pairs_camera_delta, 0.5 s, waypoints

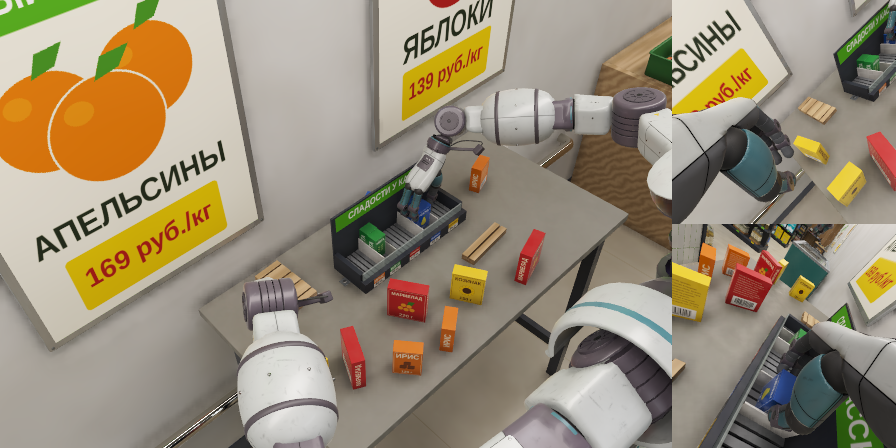R 233 -45 1790, 1 71 71, -74 48 -48, 48, tips 22 24 153, 34 92 155, 9 92 154. L -126 210 1312, 5 71 70, 41 63 -66, 20, tips 21 -38 153, 34 -78 154, 9 -79 155. Base. Camera 1338, -5 -71 -70

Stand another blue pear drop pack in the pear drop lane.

R: position x=-8 y=-3 z=+10 rotation rx=+0.4 ry=-0.1 rz=+0.1 grip=-14 thumb thumb_x=+1 thumb_y=+14 thumb_z=-2 index index_x=-1 index_y=-7 index_z=-1 middle middle_x=+0 middle_y=-8 middle_z=-2 | L: position x=+0 y=+1 z=+0 grip=-1 thumb thumb_x=+0 thumb_y=+0 thumb_z=+0 middle middle_x=+0 middle_y=+0 middle_z=+0 | base forward=+0 left=+0 turn_left=+0.0
